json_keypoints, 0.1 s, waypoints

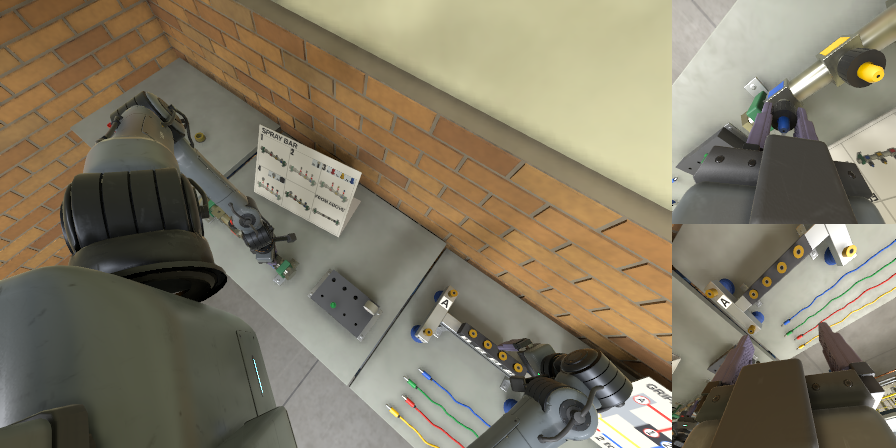R 562 -151 311, 0 0 -100, 0 -100 0, 94. L 89 409 104, 0 0 -100, 35 94 0, 33. Base. Camera 183 55 1046, 15 37 -91, 92 -38 0
{"right": {"points": [562.1, -151.1, 431.3, 562.1, -94.2, 311.3, 562.2, -208.2, 311.3]}, "left": {"points": [88.3, 409.5, 223.7, 97.9, 434.2, 103.7, 79.4, 384.0, 103.8]}, "base": [0.0, 0.0, 0.000]}

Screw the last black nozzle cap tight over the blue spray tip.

{"right": {"points": [561.6, -151.1, 431.0, 561.6, -94.1, 311.0, 561.6, -208.1, 311.0]}, "left": {"points": [86.5, 410.3, 223.8, 98.5, 441.8, 103.8, 75.3, 378.4, 103.8]}, "base": [0.5, -0.3, 0.001]}
